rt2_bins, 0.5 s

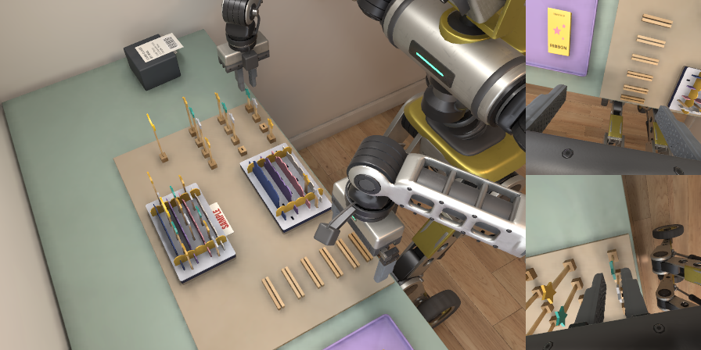R 336 -343 104, 0 0 -100, -100 1 0, 20. L 404 207 221, 0 0 -100, -2 -100 0, 110. Base. Camera 684 481 920, -24 -55 -80, -88 47 -6

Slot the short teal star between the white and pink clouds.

0 129 127 113 128 128 128 209 128 128 128 128 128 128 0 128 128 128
